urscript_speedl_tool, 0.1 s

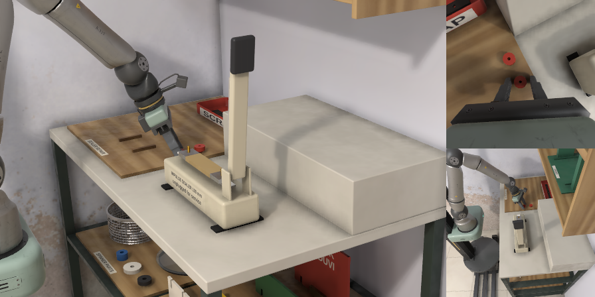R -132 619 1629, 40 91 4, 10 0 -99, 40. Base. Camera 645, -1 36 93, 100 4 0

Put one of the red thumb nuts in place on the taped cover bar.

speedl(in_tool([0.004, -0.008, 0.000, 0.00, 0.00, 0.00]), a=5)
rq_move(222)
set_base([0.000, 0.000, 0.00])
